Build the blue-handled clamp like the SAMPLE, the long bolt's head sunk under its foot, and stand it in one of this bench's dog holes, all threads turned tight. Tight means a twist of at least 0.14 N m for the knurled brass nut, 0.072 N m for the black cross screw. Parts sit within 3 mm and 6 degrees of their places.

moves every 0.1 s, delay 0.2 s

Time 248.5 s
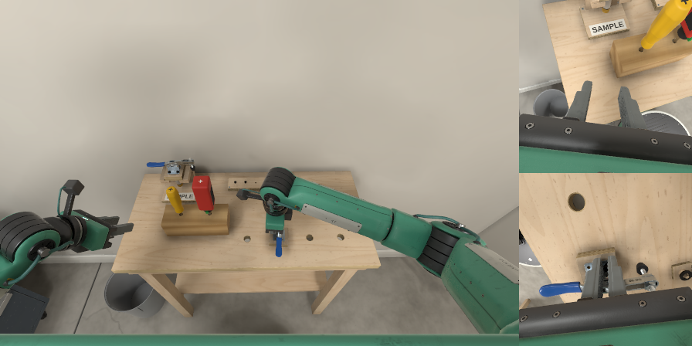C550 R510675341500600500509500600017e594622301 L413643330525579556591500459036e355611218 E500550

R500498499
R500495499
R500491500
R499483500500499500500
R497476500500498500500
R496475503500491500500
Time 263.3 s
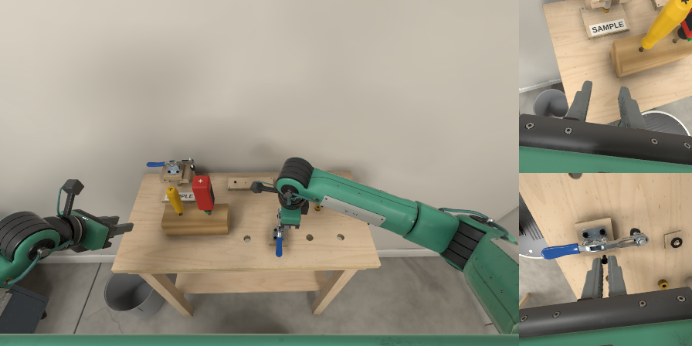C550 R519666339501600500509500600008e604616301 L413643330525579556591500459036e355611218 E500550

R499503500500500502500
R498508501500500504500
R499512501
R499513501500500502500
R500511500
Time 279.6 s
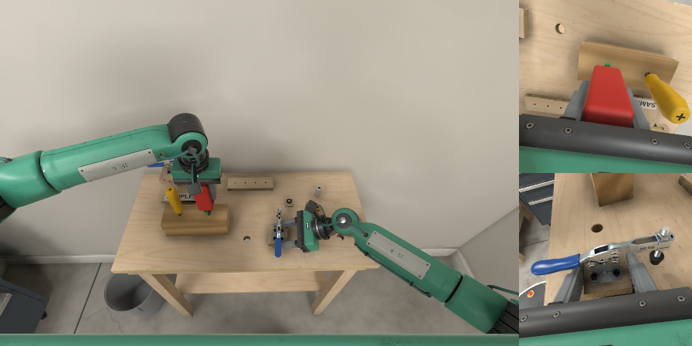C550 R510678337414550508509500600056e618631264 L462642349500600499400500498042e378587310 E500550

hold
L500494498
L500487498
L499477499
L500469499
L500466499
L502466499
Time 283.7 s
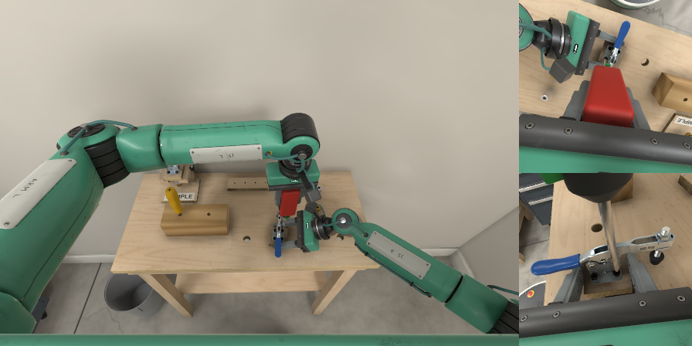C550 R510678337414550508509500600056e618631264 L517636340499600500401499488042e425583331 E500550

L499501499
L499501499
L499501499
L500501499
hold
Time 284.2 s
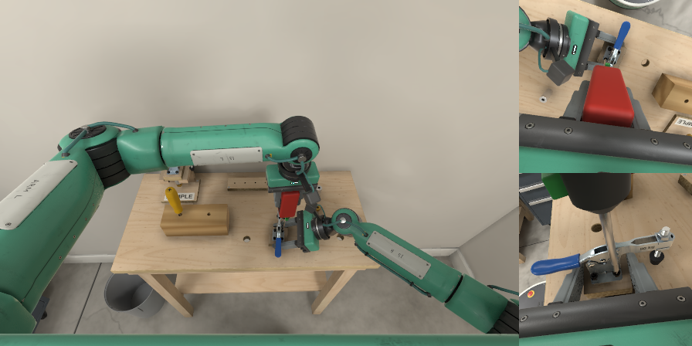C550 R510679337414550508509501600056e618631264 L517637340499600500401499488042e425583330 E500550

hold
hold
L499502499
L499504499
hold
hold
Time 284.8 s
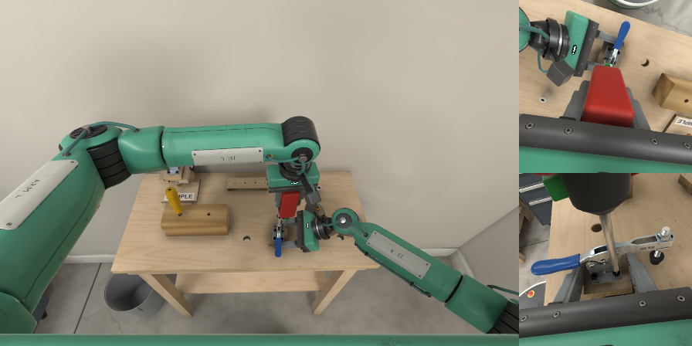C550 R510679337414550508509501600056e618631265 L517637340499600500401499488042e425583331 E500550

hold
L500504499
hold
hold
L499504499
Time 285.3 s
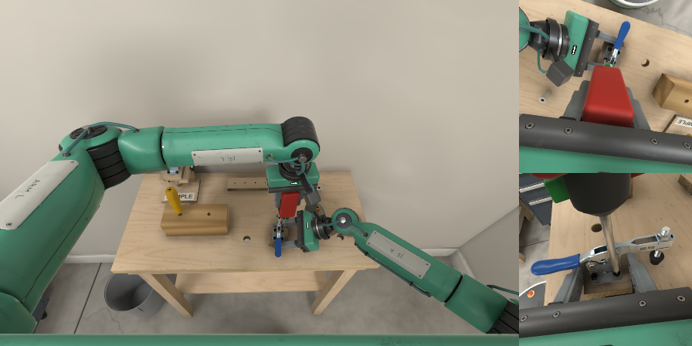C550 R510679337414550507509501600056e618631265 L517637341498600500401498488042e426583331 E500550

hold
hold
hold
hold
L499504499
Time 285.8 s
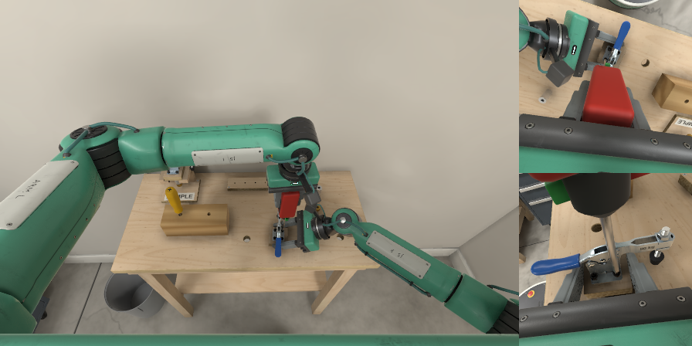C550 R510679337414550508509501600056e618631265 L517637341498600500401499488042e425583331 E500550

hold
hold
hold
hold
hold
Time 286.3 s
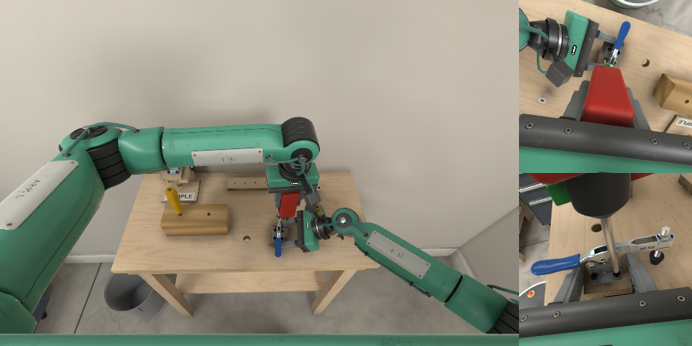C550 R510679337414550508509501600056e618631265 L517638341499600500401499488042e425584331 E500550

hold
hold
hold
hold
L500504499
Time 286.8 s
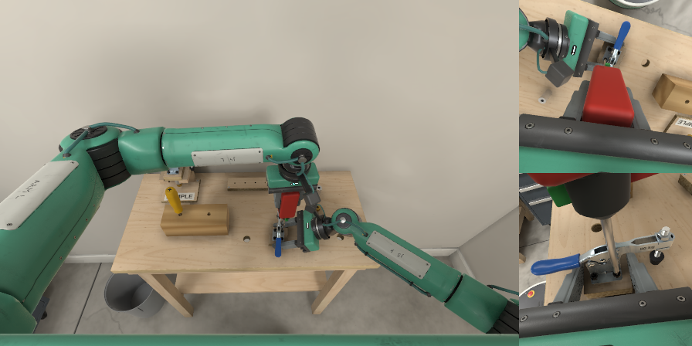C550 R510679337414550508509501600056e618631265 L517638341499600500401499488042e425584331 E500550

hold
hold
hold
hold
hold
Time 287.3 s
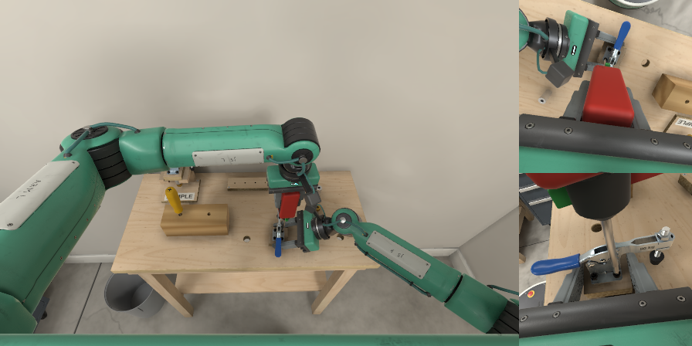C550 R510679337414550508509501600056e618631265 L517638341498600500401498488042e426584331 E500550

hold
hold
hold
L499504499
hold
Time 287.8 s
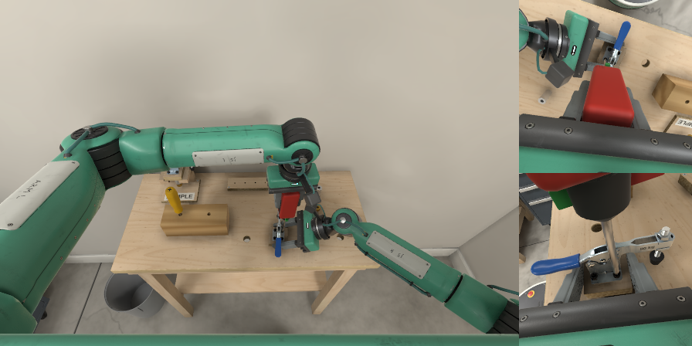C550 R510679337414550508509501600056e618631265 L517638341498600500401498488042e426584331 E500550

hold
hold
hold
hold
hold
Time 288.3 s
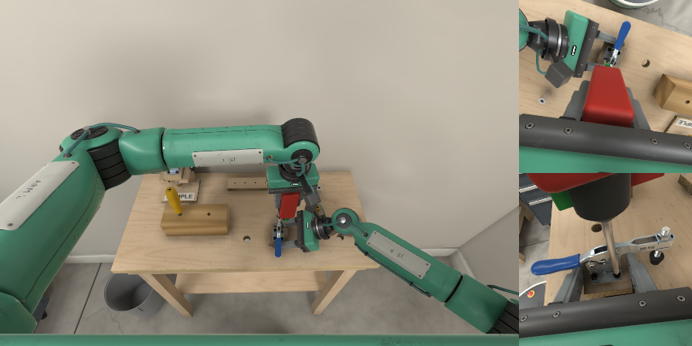C550 R510679337414550508509501600056e618631265 L517638341498600500401498488042e425584330 E500550

hold
hold
hold
hold
hold
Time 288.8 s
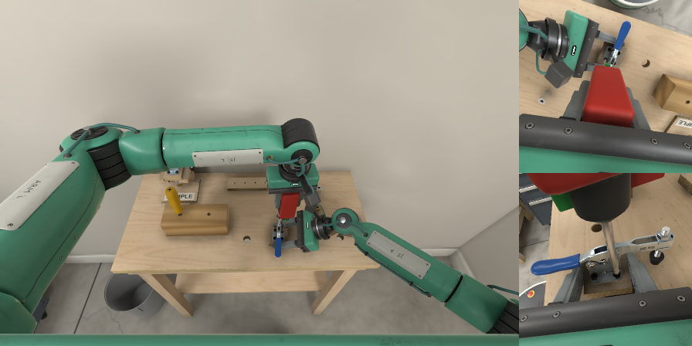C550 R510679337414550508509501600056e618631265 L517638341498600500401498488042e425584330 E500550

hold
L499503499500500499500
hold
L499504499
hold
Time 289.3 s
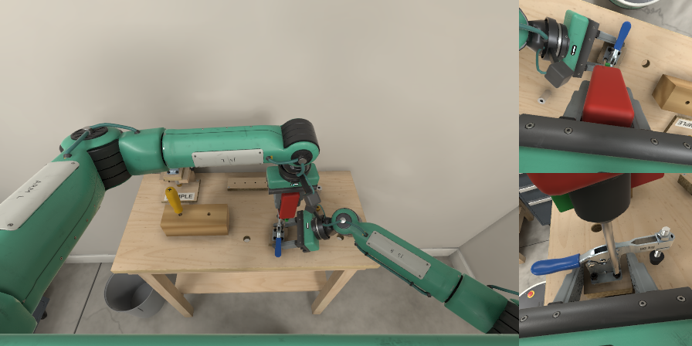C550 R510679337414550508510501600056e618631265 L517638341499600500401499487042e425584330 E500550

hold
L500504499
hold
hold
L499501499500501499500
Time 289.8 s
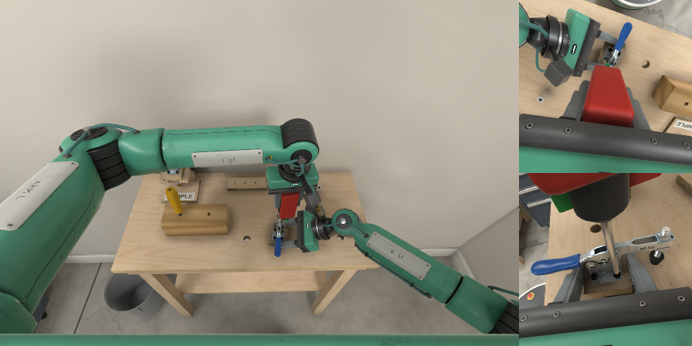C550 R510679337414550509511501599056e618631264 L517638341499600500401499487042e425584331 E500550

L499499499500500499500
L500498499500498499500
L500498498500496499500
L500497498500497499500
L500495499
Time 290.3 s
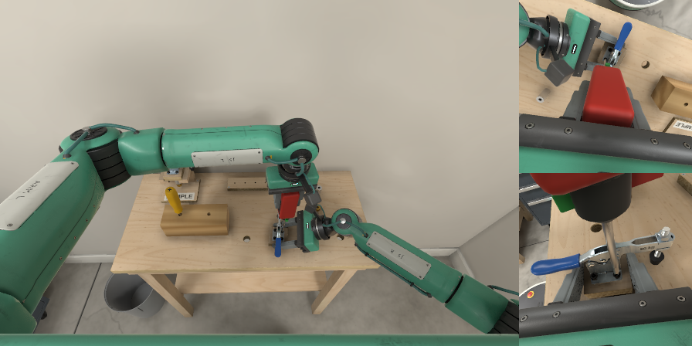C550 R510678337414550508509501600056e618631264 L517638340499600500401499484042e425584330 E500550

L500492499
L499489498
L498486497
L498485495500501500500
L498490489500503500500
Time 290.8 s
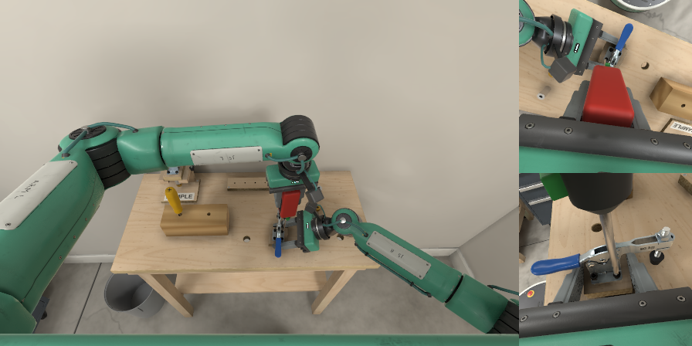C550 R510678337414550508509500600056e618631264 L517635340500600500402500482042e425582331 E500550

L497495485500504500500
L497498486500504500500
L498499490500503500500
L499500494
hold
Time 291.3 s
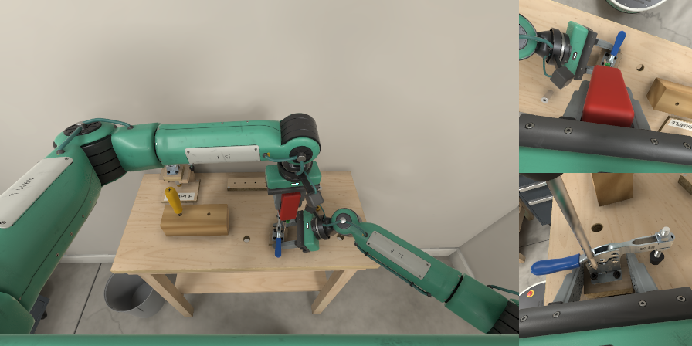C550 R510678337414550508509500600056e618631264 L516632335500600500401500488042e424582331 E500550

hold
hold
L499502499
L499506499
L499506499
L499503499
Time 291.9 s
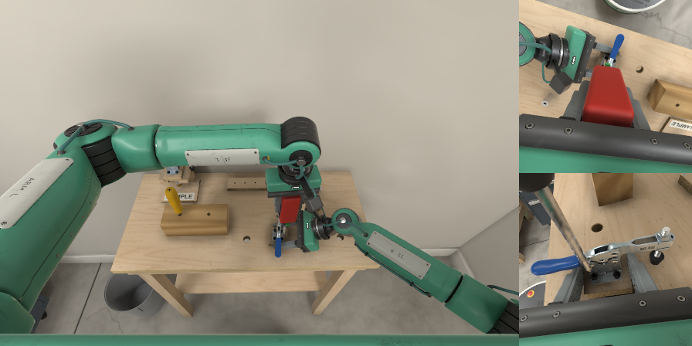C550 R510678337414550508509500600056e618631264 L516634334500600500401499488042e424583330 E500550

L499501499
L499501499e501504499
L499502499e501506498
L499502498
L499501498
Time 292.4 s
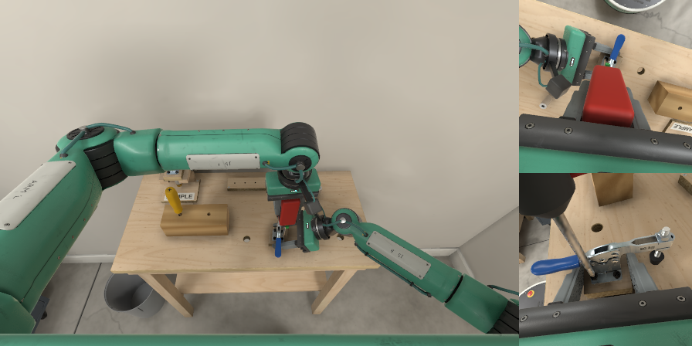C550 R510679337414550508509500600056e618631264 L516636334499600499401499488042e424585330 E500550

L499502499
hold
hold
L500502499
L500503499
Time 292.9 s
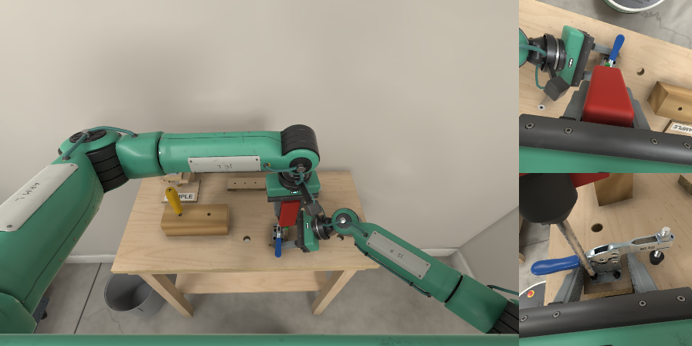C550 R510679337414550508509501600056e618631265 L516637334499600499401499489042e424585330 E500550

L500504499
hold
hold
hold
hold
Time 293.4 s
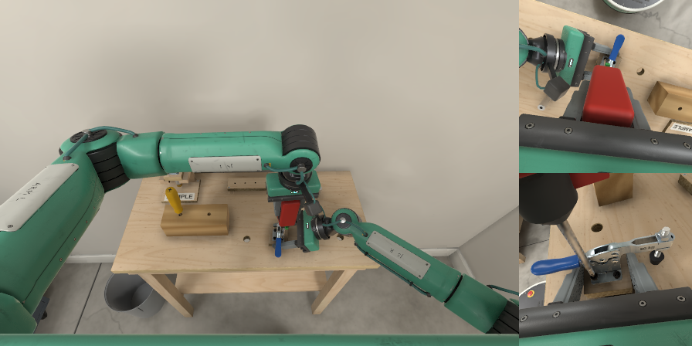C550 R510679337414550508509501600056e618631265 L516637334498600499401498489042e425585330 E500550

L499504499
hold
hold
hold
L500504498
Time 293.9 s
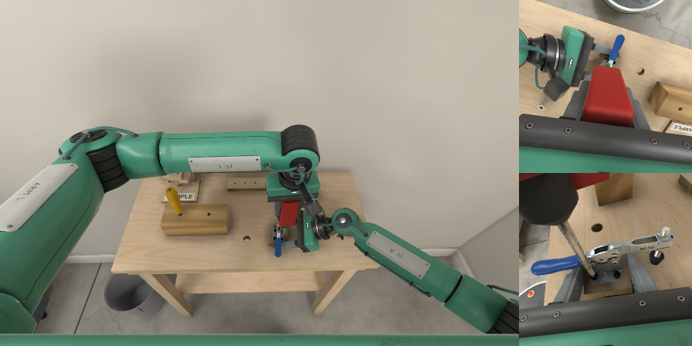C550 R510679337414550508509501600056e618631265 L516637334499600499401499489042e424585330 E500550

hold
hold
L499504499
hold
hold
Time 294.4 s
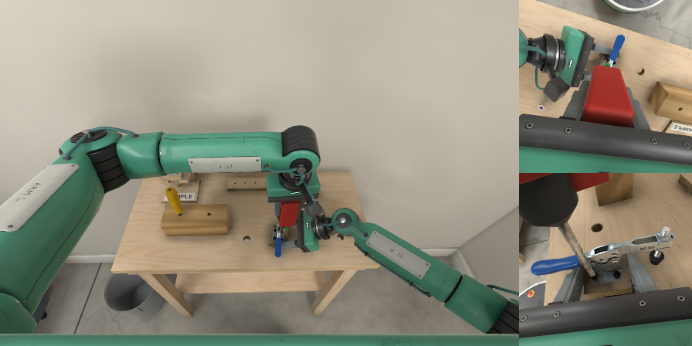C550 R510679337414550508509501600056e618631265 L516638334498600500401498488042e424585330 E500550

L500504499
hold
hold
hold
L499504499
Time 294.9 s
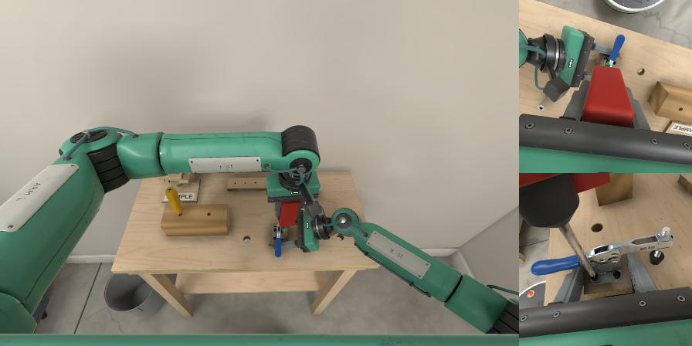C550 R510679337414550508509501600056e618631265 L516638334498600499401498489042e425585330 E500550

hold
hold
hold
hold
hold
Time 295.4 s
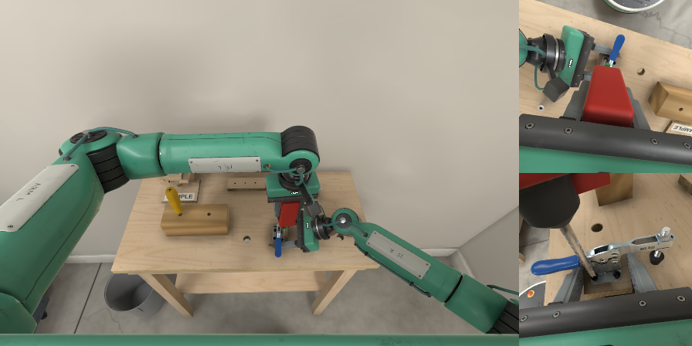C550 R510679337414550508509501600056e618631265 L516638334499600499401499489042e424586330 E500550

hold
hold
hold
hold
hold
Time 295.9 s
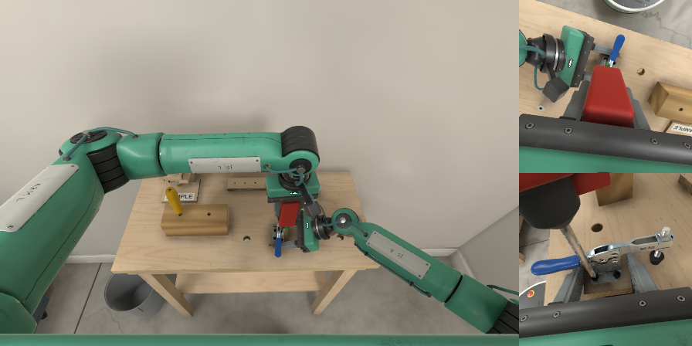C550 R510679337414550508509501600056e618631265 L516638334499600499401499489042e424586330 E500550

L500504499
hold
hold
hold
hold
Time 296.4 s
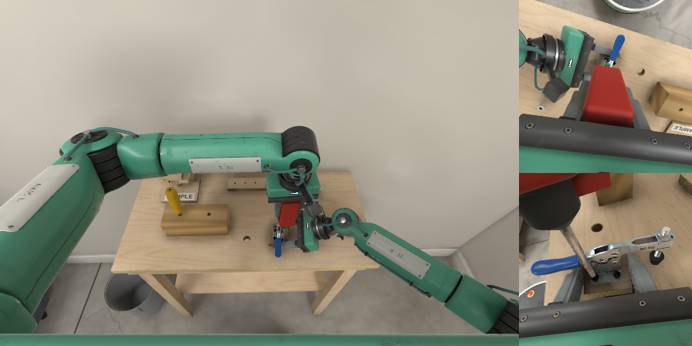C550 R510679337414550508509501600056e618631265 L516638334498600499401498489042e425586330 E500550

hold
hold
hold
hold
hold
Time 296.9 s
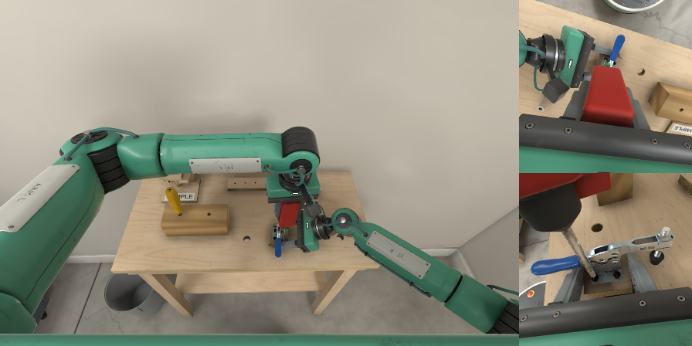C550 R510679337414550508509501600056e618631265 L516638334498600499401498489042e425586330 E500550

hold
hold
hold
hold
R499499499
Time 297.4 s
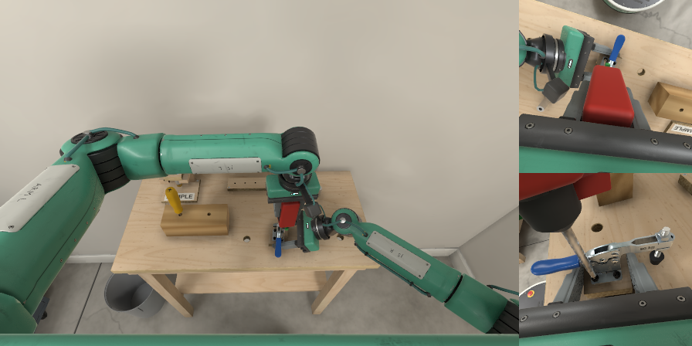C550 R510679337414550508509501600056e618631265 L516638334498600499401498488042e425586330 E500550

hold
L499503499
L499504499
hold
hold
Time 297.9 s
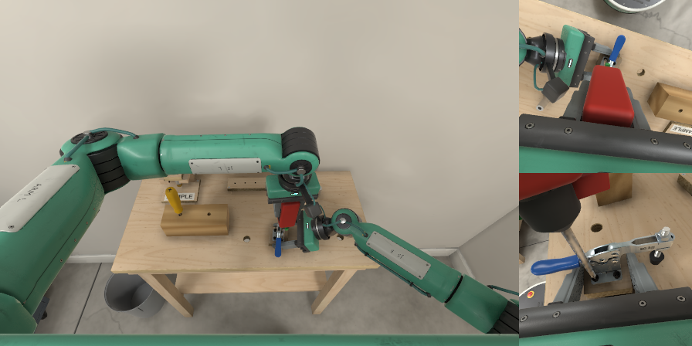C550 R510679337414550508510501599056e618631265 L516639334499600500401499487042e424586330 E500550

hold
hold
L500501499
L500499499500500499500
L500498499500498499500
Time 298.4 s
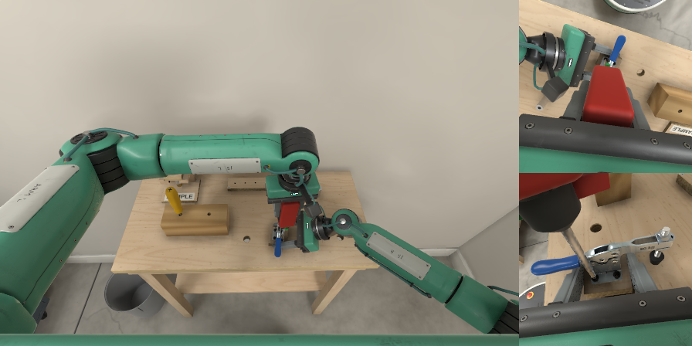C550 R510679337414550509511501599056e618631264 L516638334499600500401499487042e424586330 E500550

L500498499501496499500
L500496498
L499494499
L499490499
L499487499
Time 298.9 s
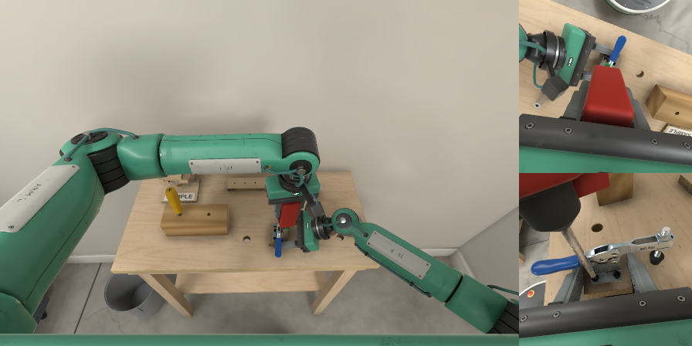C550 R510679337414550508509500600056e618631264 L516638334499600500401499483042e424586330 E500550

L499481499
L499476499
L497475499
L495478499500501500500
L489487499500503500500
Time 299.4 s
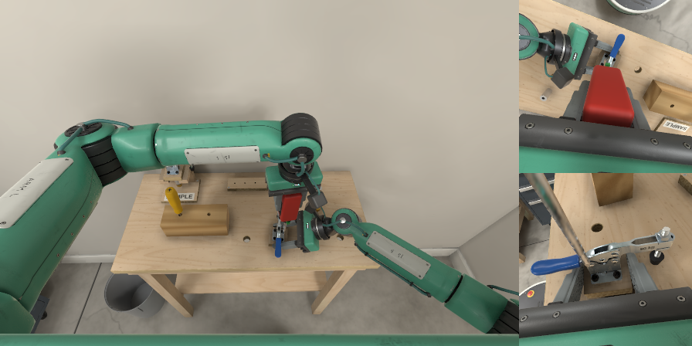C550 R510679337414550508509500600056e618631264 L516628334499600500401499483042e424581331 E500550

L484497500500505500500
L486508500
L493516499500502500500
L498517499
L499512499
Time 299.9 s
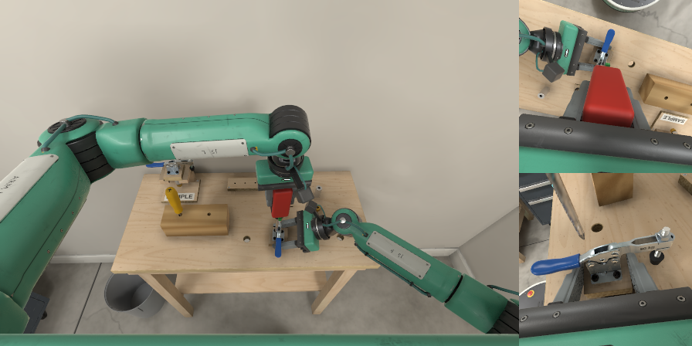C550 R510679337414550508509501600056e618631264 L511629335499600500401499488042e419581330 E500550

L499505499
hold
hold
L500503498
L501507498
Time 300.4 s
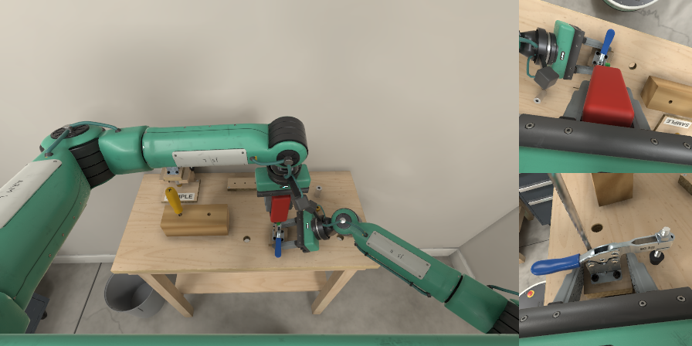C550 R510679337414550508509501600056e618631264 L511633335499600500401499489042e419582330 E500550

L501506499
L500502499
L499501499
L499502499
L499502499
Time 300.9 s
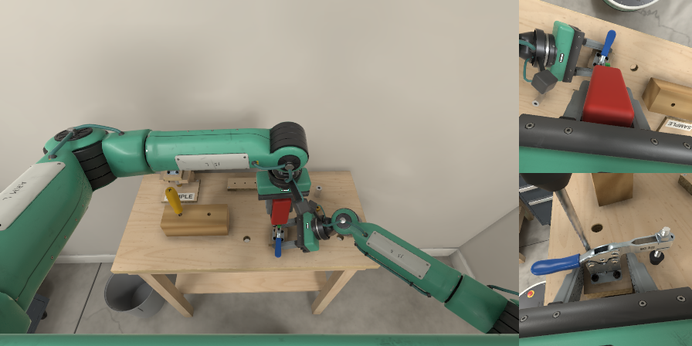C550 R510679337414550508509501600056e618631264 L511636334499600500401499489042e419584329 E500550

L499501499
L499502499
L499503499
hold
L499504499
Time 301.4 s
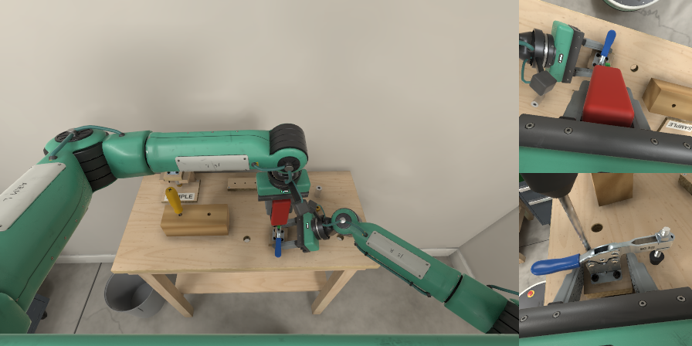C550 R510679337414550508509501600056e618631265 L511637335499600500401499489042e419584330 E500550

L499504499500500499500
hold
hold
L501503499501500498500
hold
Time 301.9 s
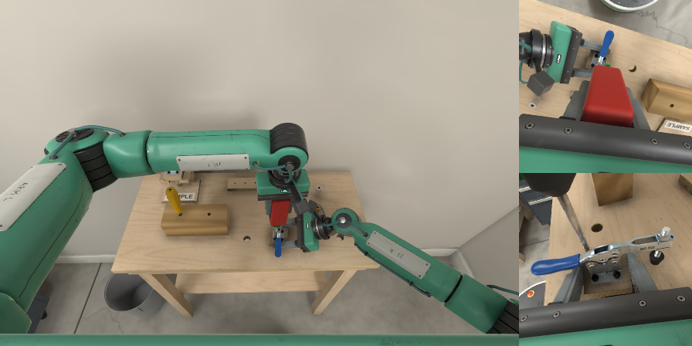C550 R510679337414550508509501600056e618631265 L511637335499600499401499489042e419584329 E500550

hold
hold
hold
L501502499
hold
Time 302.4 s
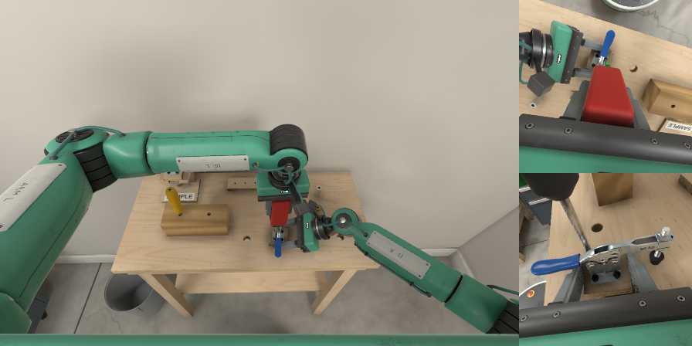C550 R510679337414550508509501600056e618631265 L511637335498600499401498489042e419584329 E500550

hold
L500502499
hold
hold
L500503499
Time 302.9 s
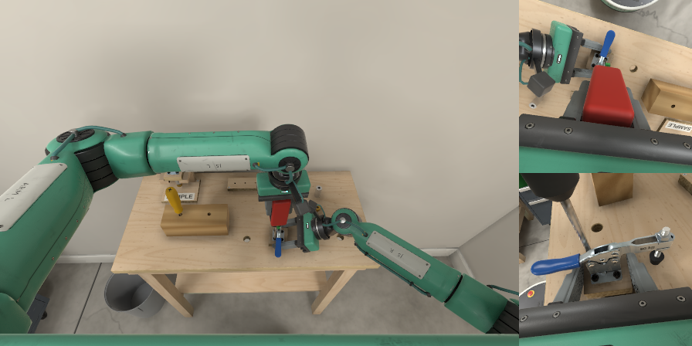C550 R510679337414550508509501600056e618631265 L511637335498600499401498489042e420584330 E500550

hold
hold
hold
hold
hold
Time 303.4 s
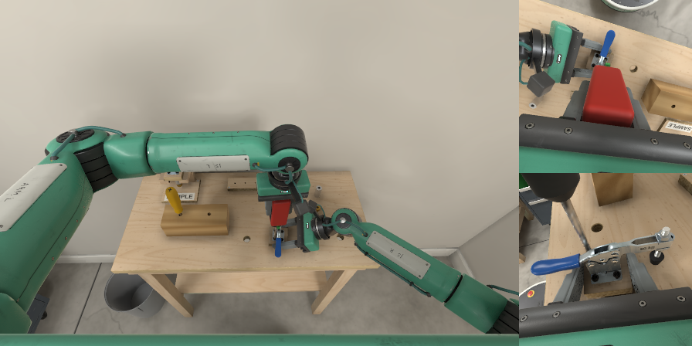C550 R510679337414550508509501600056e618631265 L511637335498600499401498489042e419585330 E500550

hold
L500503499
hold
hold
hold
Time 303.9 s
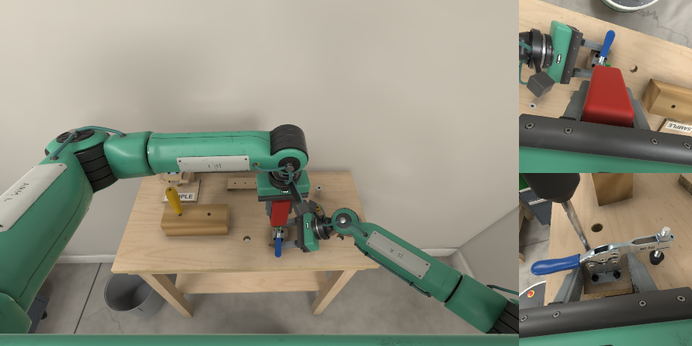C550 R510679337414550508509501600056e618631265 L511638335498600499401498489042e419585330 E500550

hold
L500503498
hold
L500503499
hold
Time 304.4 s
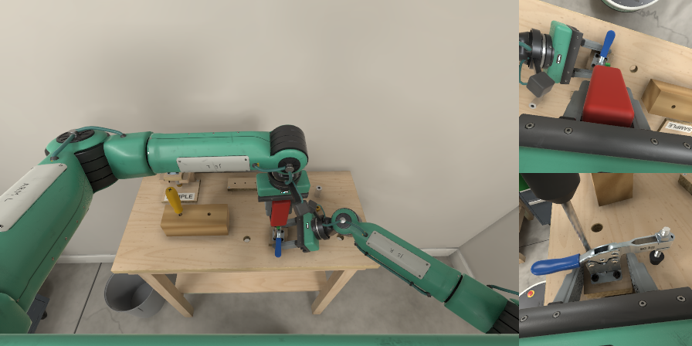C550 R510679337414550508509501600056e618631265 L511638335498600500401498489042e419585329 E500550

hold
hold
hold
L500504499
hold
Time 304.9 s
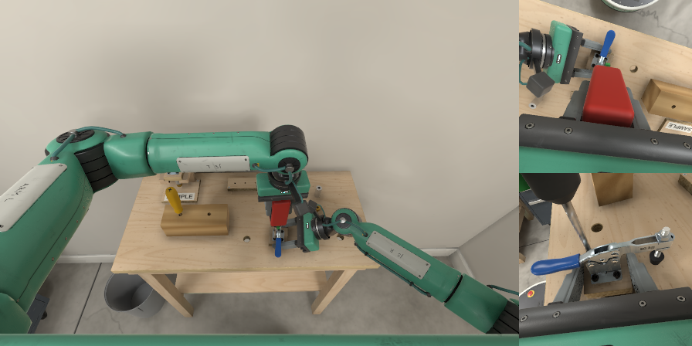C550 R510679337414550508509501600056e618631265 L511638335498600499401498489042e419585329 E500550

hold
hold
hold
hold
L500503498
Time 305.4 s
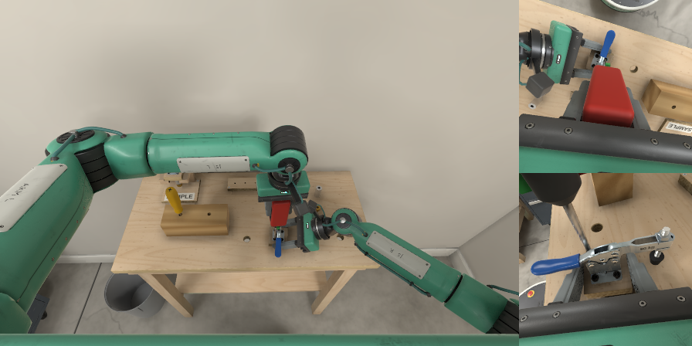C550 R510679337414550508509501600056e618631265 L511638335498600499401498489042e419585329 E500550

hold
hold
hold
hold
hold
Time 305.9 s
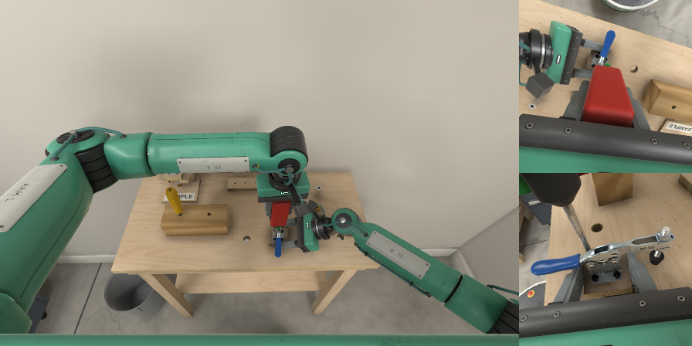C550 R510679337414550508509501600056e618631265 L511638335498600500401498489042e419585329 E500550

hold
hold
hold
L500503499
L500504499
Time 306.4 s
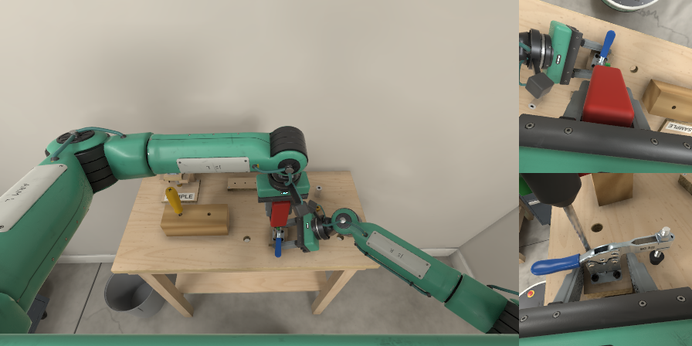C550 R510679337414550508509501600056e618631265 L511638335498600500401498489042e419585329 E500550

hold
hold
hold
hold
hold
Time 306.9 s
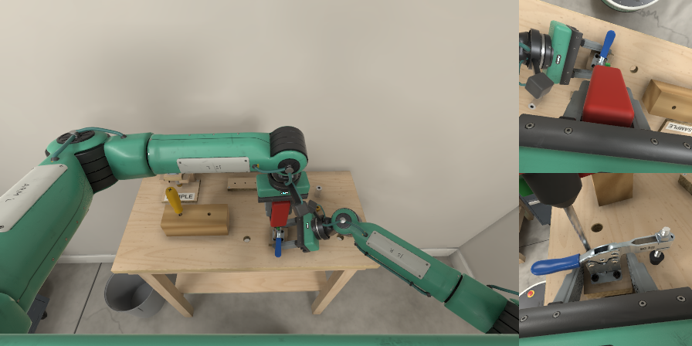C550 R510679337414550508509501600056e618631265 L511639335498600499401498488042e419585329 E500550

hold
hold
L501504499
hold
hold
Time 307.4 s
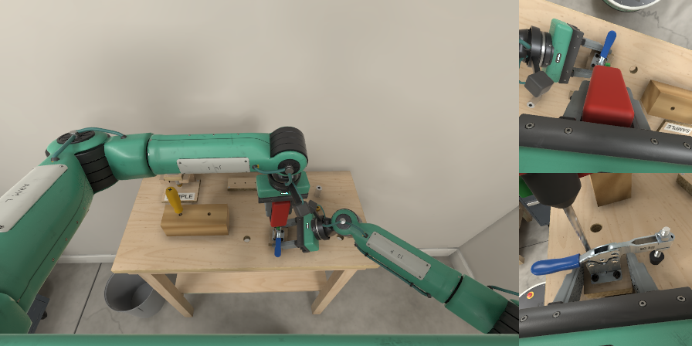C550 R510679338414550509511501599056e618631265 L511639335498600500401498487042e420585330 E500550

hold
L500501499500501498500
L500499499500500498500
L500498499500498498500
L500498498500497498500
L500497498501497498500
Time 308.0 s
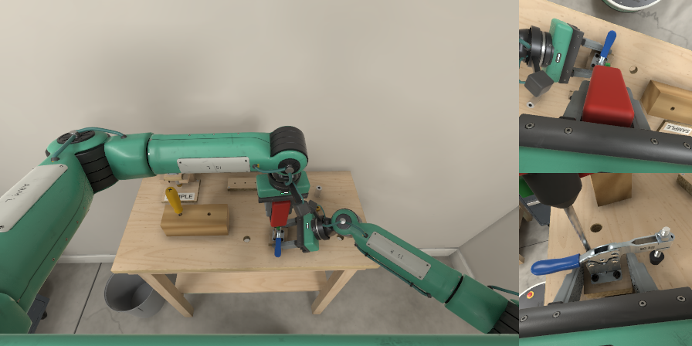C550 R510679337414550508510501600056e618631264 L511638335498600499401498485042e419585329 E500550

L501495498
L501492499
L500489499500500499500
L499487501
L499486503500501500500
